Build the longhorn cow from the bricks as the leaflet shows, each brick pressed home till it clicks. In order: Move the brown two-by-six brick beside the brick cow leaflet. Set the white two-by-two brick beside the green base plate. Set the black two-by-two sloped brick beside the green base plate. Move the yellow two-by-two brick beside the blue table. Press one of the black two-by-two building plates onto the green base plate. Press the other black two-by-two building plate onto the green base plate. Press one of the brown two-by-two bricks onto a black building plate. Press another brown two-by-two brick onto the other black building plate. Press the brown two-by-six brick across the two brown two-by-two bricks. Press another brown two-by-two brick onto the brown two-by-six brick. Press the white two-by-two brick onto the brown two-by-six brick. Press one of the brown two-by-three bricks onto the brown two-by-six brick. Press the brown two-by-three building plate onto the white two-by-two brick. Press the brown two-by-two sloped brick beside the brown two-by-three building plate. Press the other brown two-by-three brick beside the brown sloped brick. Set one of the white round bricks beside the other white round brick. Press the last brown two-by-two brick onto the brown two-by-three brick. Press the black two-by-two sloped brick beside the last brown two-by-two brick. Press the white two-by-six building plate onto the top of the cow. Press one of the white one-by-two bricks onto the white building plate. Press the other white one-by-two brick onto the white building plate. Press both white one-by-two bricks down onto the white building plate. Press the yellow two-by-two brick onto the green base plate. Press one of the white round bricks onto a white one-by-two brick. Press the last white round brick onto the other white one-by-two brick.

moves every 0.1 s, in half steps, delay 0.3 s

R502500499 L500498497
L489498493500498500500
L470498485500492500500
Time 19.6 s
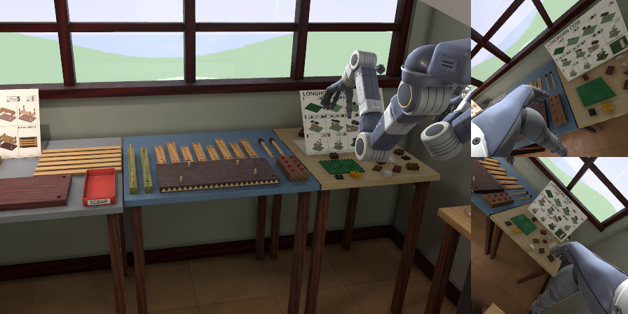C523 R690628637500600500461500592096t515488623i521606624m504606625r487607622l472604602e655616571 L598620657500600500539500408096t515512623i521394624m504394625r487393622l472396602e608625579

R500498497 L449500474500486500500
L429500465500482500500
L417500459500480500500
L410498457500478500500
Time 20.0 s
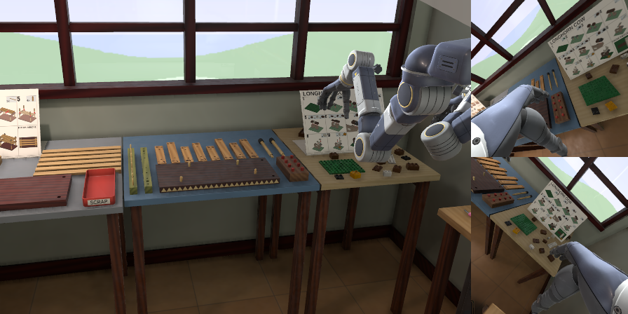C523 R690629637500600500461500592096t515488623i521606624m504606625r487607622l472604602e656616571 L591620654500600500544500410096t515512623i521394624m504394625r487393622l472396602e606626578

L407498456500476500500
L408498455500476500500
L408498455500476500500
L408498455500476503500
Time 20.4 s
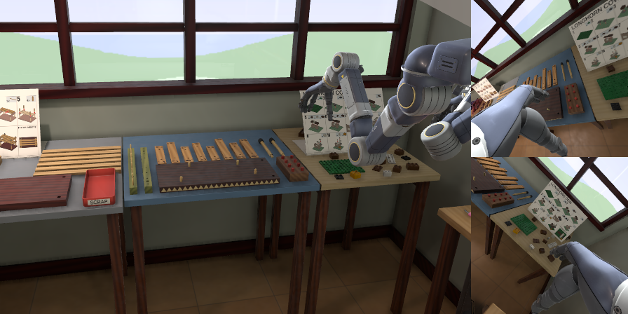C523 R690628637500600500461500592096t515488623i521606624m504606625r487607622l472604602e655615571 L571620645501600500558500419096t515512623i521394624m504394625r487393622l472396602e601627575

L410498454500478503500
L413498449500478500500
L416498442500476500500
L421498435500474500500
